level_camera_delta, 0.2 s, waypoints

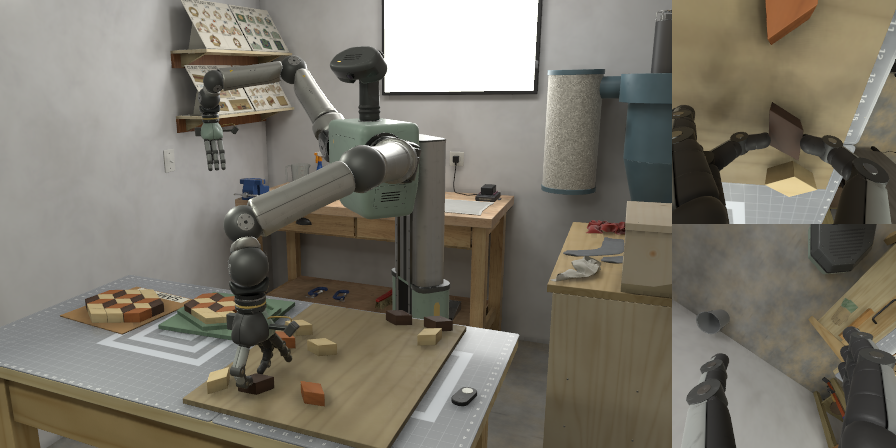R -448 296 2203, 0 100 0, 33 0 -94, 126, tips 0 -75 145, 23 74 147, 0 74 147, -23 74 147. L -172 577 1100, 1 100 -1, -39 -1 -92, 30, tips 0 26 128, 23 -97 134, 0 -21 129, -23 -98 133. Base. Camera 1570, -1 23 97, 100 2 0

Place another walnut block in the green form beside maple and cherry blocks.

R500500500 L500500500500500500485t500497500i500506505m500504500r500506505 B500500500
